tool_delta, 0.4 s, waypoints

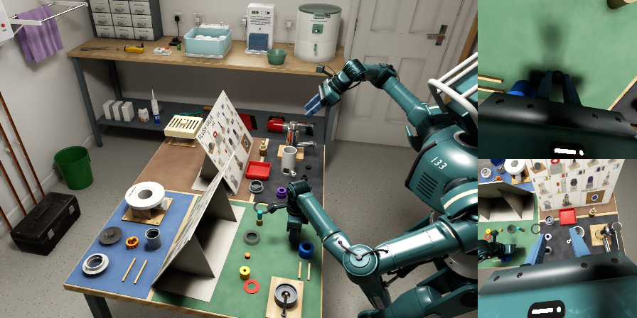R 256 607 1152, -64 76 8, 10 -2 100, 46. L 188 942 848, -1 100 0, 19 0 98, 21. Base. Camera 957, 0 58 81, 100 0 0

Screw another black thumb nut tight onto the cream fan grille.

R450527544492494465500 L501490465497511500479 B500500500
